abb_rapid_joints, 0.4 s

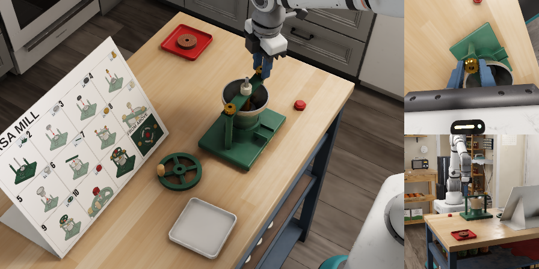R joints 11 14 103 1 63 -71, 533 -88 174, 0 1 -100, -86 50 0, 26. Torso joints 442. Base. Camera 142 834 1116, 33 -55 -77, -86 -52 0
MoveAbsJ [10.8,13.9,102.9,0.6,63.0,-70.8], vmax, fine, tool0;
g_MoveTo 25.9;
Set_torso [441.5];
Set_base [0.0,0.0,0.0];

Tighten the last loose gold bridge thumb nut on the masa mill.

MoveAbsJ [10.6,13.8,103.1,0.3,62.6,-23.1], vmax, fine, tool0;
g_MoveTo 13.8;
Set_base [0.1,0.0,0.0];
